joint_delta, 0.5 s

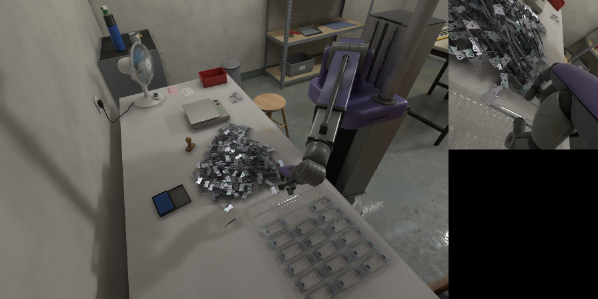R joints -49 78 113 -23 -107 137, 441 323 81, -4 -1 -100, 0 -100 1, 11, tips 18 25 104, 17 71 105, 7 32 70, -8 29 64, -17 31 57. Torso joints 658. Base. Camera 753 825 819, -12 -73 -68, -97 24 -9

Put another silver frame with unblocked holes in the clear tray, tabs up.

R371453463522508521489t500510496i502489495m500500500r500500499l501500501
